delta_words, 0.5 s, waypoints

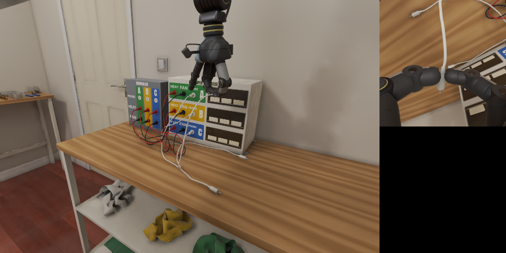R 85 106 613, 10 99 4, -37 0 93, 4, tips 0 -15 157, 30 126 156, 0 12 159, -30 125 157. Camera 1222, 1 33 94, 100 -3 0

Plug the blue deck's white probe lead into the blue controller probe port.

R left 158 down 1 away 98 ccw 21 tipright 1 close 4t500516490i500500500m500474482r500502499
